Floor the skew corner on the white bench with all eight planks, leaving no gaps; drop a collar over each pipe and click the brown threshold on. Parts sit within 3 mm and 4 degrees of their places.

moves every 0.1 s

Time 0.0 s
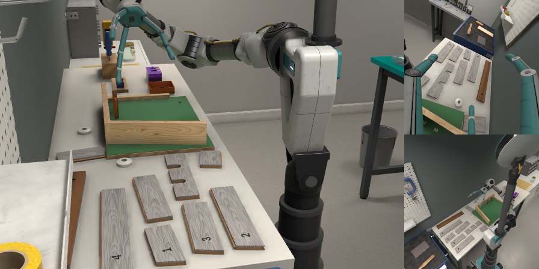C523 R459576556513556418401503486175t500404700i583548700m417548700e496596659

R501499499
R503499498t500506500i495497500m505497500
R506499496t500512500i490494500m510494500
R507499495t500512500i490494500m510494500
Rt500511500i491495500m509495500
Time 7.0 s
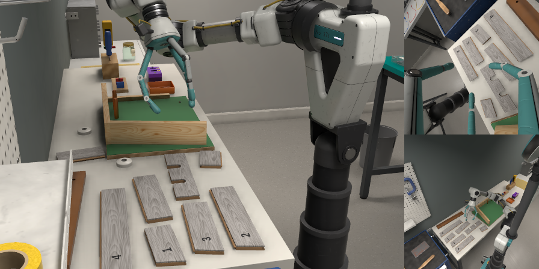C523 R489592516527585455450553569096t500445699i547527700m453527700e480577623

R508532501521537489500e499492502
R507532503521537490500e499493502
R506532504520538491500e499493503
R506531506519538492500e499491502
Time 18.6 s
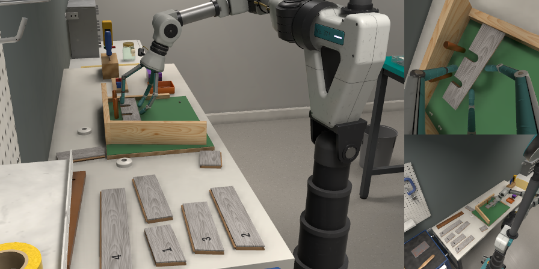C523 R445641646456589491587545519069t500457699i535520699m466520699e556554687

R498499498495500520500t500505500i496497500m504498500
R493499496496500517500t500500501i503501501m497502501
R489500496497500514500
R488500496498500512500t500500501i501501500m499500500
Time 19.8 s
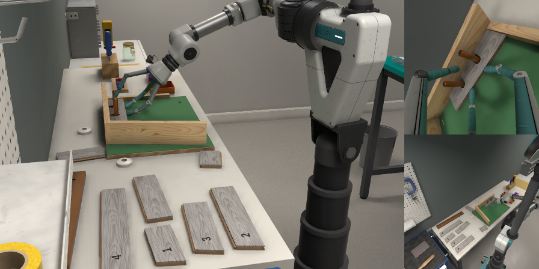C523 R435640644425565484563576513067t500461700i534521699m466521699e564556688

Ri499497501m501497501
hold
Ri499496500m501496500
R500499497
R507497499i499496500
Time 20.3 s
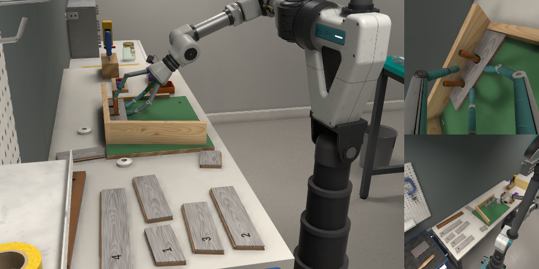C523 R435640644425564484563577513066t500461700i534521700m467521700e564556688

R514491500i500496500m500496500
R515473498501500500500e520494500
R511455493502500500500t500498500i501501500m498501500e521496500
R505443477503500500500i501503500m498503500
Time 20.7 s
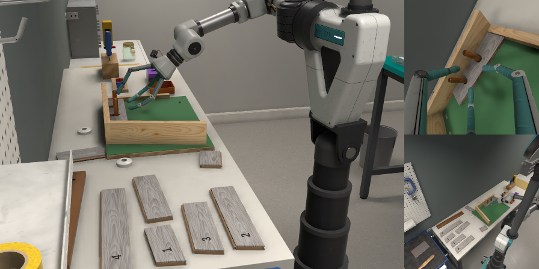C523 R439633644425564485563577514064t500461700i534517700m466517700e570555688

R502444461503500500500
R501456444502499499500t500498500i502503500m498503500
R501470432500499499500i502502500
R502483425499498499500t500498500i503502500m498502500
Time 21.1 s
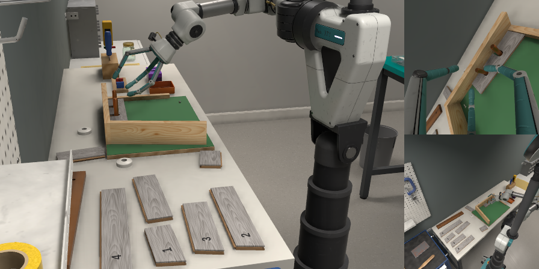C523 R440617628425565486563576516071t500458700i536521700m464521700e566555688

R502491422498498500500t500498500m498501500
R503495422498498500500i502501500m498501500
R503498421497498500500t500498500i502501500m498501500
R503498421497498500500
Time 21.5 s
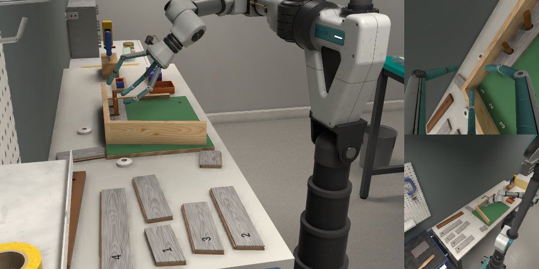C523 R440615601426565482563576516076t500456700i538522700m462522700e545557685

R503499421497498499500t500498500i502501500m498501500
R504499422497498499500
R505499422497498499500t500498500i502501500m498501500
R506498422496497499500m498501500e433499456
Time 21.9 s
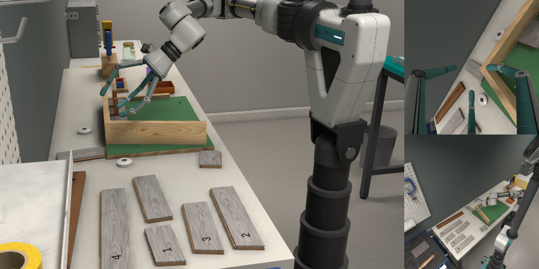C523 R441615574427565478563576514080t500454700i540523700m460523700e519557674

R508498423496497499500t500498500i502501500m498501500e437496452
R510498423495496499500t500498500i502501500m498501500
R513498424495496498500t500497500i502501500m498501500
R516499425493495497500t500497500i503501500m498501500
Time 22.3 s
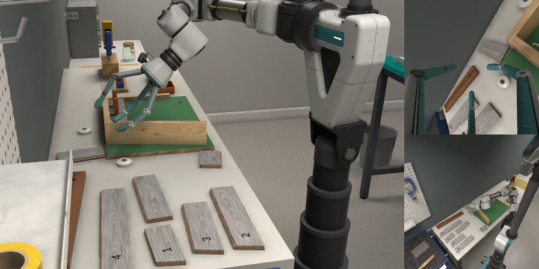C523 R443615547429565472564576513085t500451700i542524700m458524700e496556655

R520499426493495496500i502501500m498501500e462504448
R524501427494495494500t500498500i502502500m497501500e465503447
R528504428496495491500t500497500i502502500m497502500e468502442
R530509429500496488500i502501500e470503435
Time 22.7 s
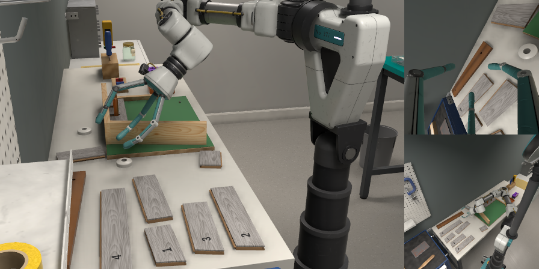C523 R451616521436567463569572511091t500448700i545526700m455526700e483557634

R532512431504497485500i502501500e474504427
R534516432508498482500e477503423
R534519433511498480500e484505417
R534522434513498478500e491506414
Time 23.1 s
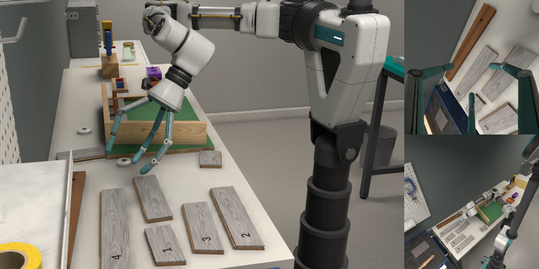C523 R462622498452581467581556518094t500447700i546527700m454527700e474558606

R535523434515499477500t500499500m499500500
R535525435516499476500
R535526436517499477500
R532525440516499478500
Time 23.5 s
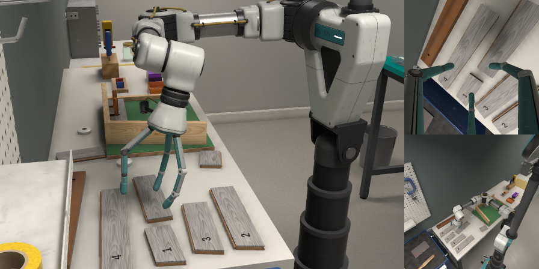C523 R475632476477596484593526527095t500446700i546527700m453527700e475562574

R529522447514499480500
R523517459510500485500
R516512471507500489500
R509506484
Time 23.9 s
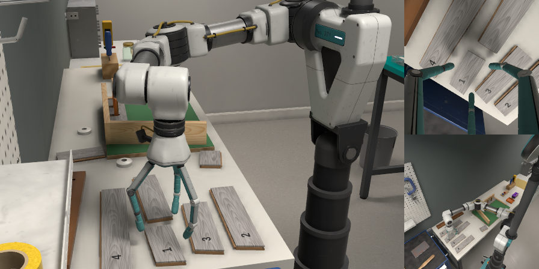C523 R485639462496600498595504530095t500446700i546527700m453527700e482567551

hold
hold
hold
hold
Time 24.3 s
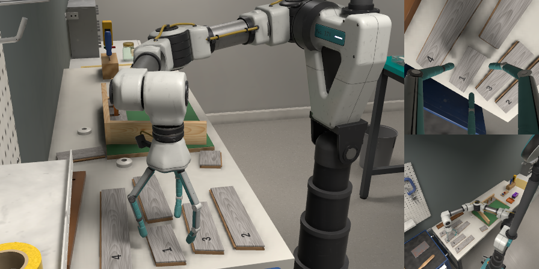C523 R486640460500600500595500530095t500446700i546527700m453527700e483567549

hold
R501500500
hold
R501500500
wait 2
R501506499
R500512499
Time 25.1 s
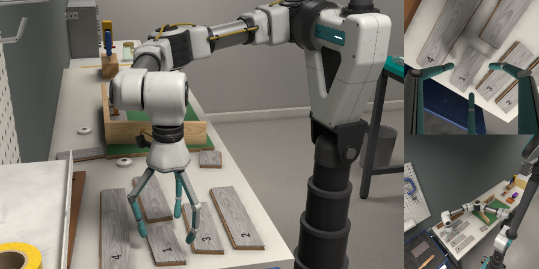C523 R486641460500600500595500530095t500446700i546527700m453527700e483568549

R500517499
R500516499501501500500
R502514499
R502511499
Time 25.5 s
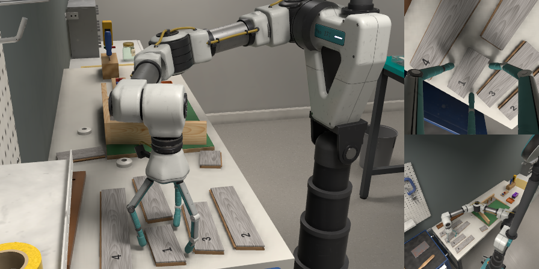C523 R486646460500600500596500529095t500446700i546527700m453527700e484571548

R502506500500500500500
R501502500
R501500500
Rt500502500i498499500m503499500
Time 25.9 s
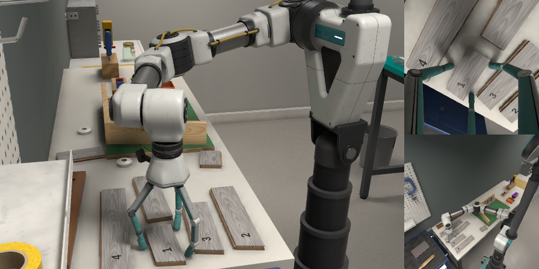C523 R486648460500600500596500529095t500446700i546527700m453527700e484572548

Rt500508500i493496500m507496500
Rt500511500i490494500m510494500
Rt500512500i490494500m510494500
Rt500504499i495497499m505497499
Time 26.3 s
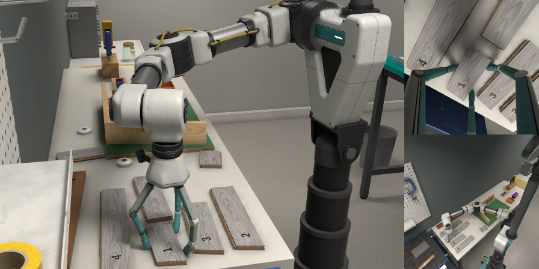C523 R486648460500600500596500529077t500455700i538523700m462523700e484572548

Rt500507498i492494498m508495498
R501499500t500509498i490493498m510493498
R501496500
R501493500t500512499i491492499m509492499
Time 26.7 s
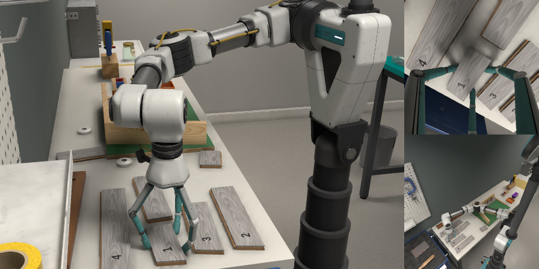C523 R486648460500600500596500529068t500455699i532522699m468522698e484572549

R501489499
R502486499
R502482499
R502481500
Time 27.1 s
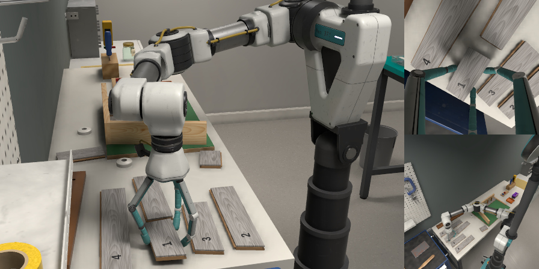C523 R486644460500600500596500529065t500455699i529521699m471521698e484569549

R501485500
hold
hold
hold
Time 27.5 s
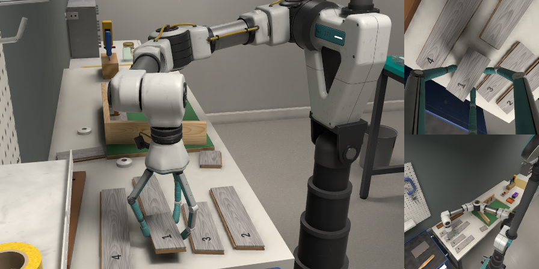C523 R486641460500600500596500529065t500455699i529521699m471521698e484568549

R500493509
R497487520
R492477536
R489471549500501500500
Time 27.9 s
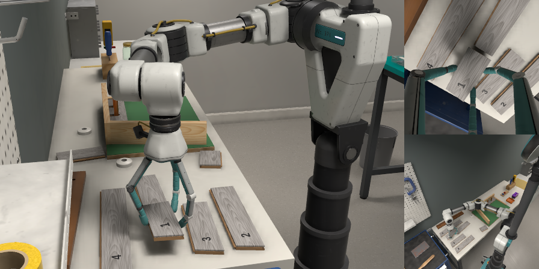C523 R484636467500600500596500529065t500455699i529521699m471521698e481566554

R487467558
R487467562
R486468564501501500500
R487471565
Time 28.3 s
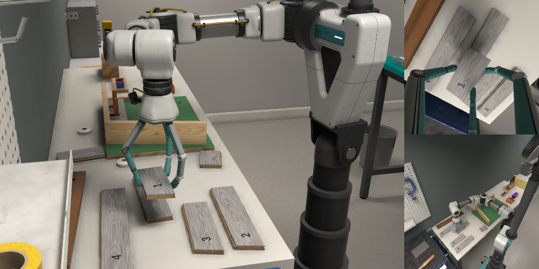C523 R479625489499600500596501528065t500455699i529521699m471521698e474561575

R486475567501502500500
R486478567
R485482569
R485485569501501500500
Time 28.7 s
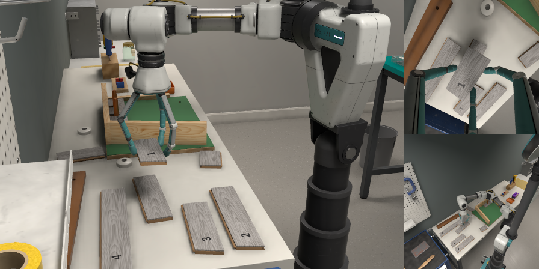C523 R473618513499600500596501526065t500455699i529521699m471521698e473558598

R485489570
R485492570501502500500
R485495570
R485497570
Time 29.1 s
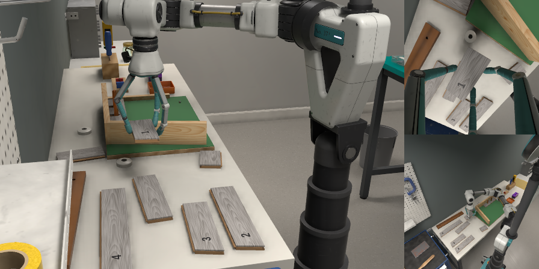C523 R467616537499600500597501525065t500455699i529521699m471521698e477558621

R485498570501501500500
R485499570
R485499571501501500500
R485498571501501500500
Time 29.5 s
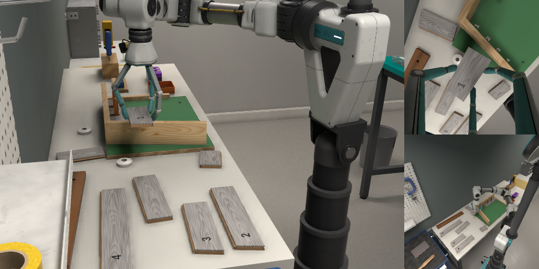C523 R462616562499600500597501524065t500455699i529521699m471521698e487558643

R485498571501502500500
R485498570
R484499570
R484500569500501501500
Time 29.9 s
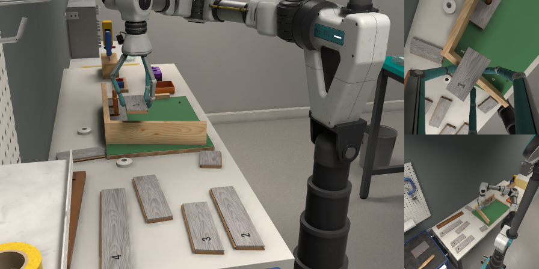C523 R456616587500600500598500522065t500455699i529521699m471521698e500558659

R486509564
R489521554501501501500
R494539531
R499549508
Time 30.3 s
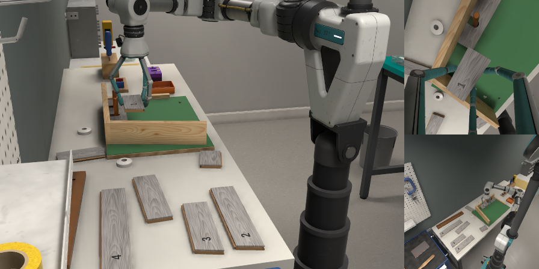C523 R452625604499600501598501521065t500455699i529521699m471521698e512559669

R502547494
R503536491
R503520494
hold
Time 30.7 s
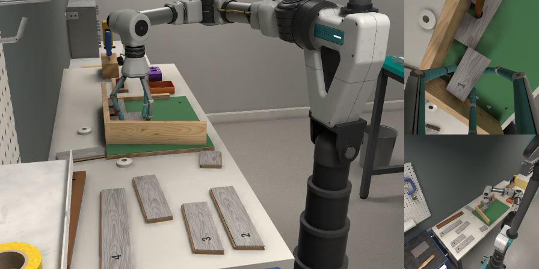C523 R453637602499600501598501521065t500455699i529521699m471521698e511561668

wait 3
R501498499
hold
R501497499
hold
hold
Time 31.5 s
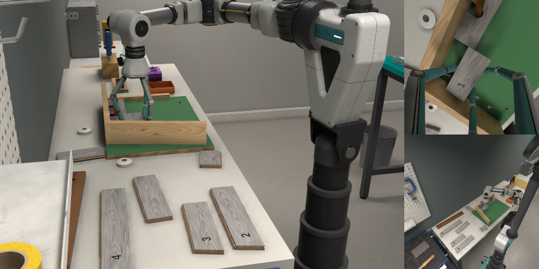C523 R453637602499600501598501521065t500455699i529521699m471521698e511562668

hold
R502503496499501501500
R503508494
R504513494
R503514496500500501500
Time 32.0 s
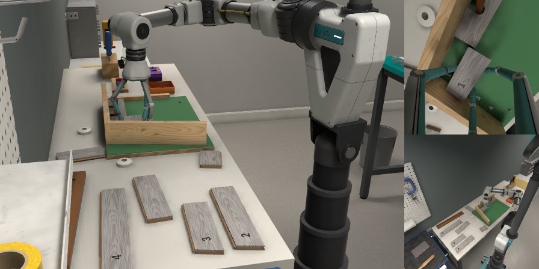C523 R453639600498600500598502520065t500455699i529521699m471521698e511562668

R502514498
R501513499e501500501
Rt500508500i500496500m500496500e501499501
R501503499t500499500i509501501m491501501
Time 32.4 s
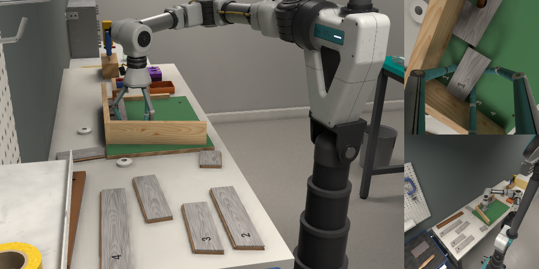C523 R453645600498600500598502520066t500455699i529521699m471521699e511562668

Rt500494500i514504501m485504501
Rt500494500i515505501m484504501
Rt500495500i512504500m487505500
Rt500498500i508503499m491504500
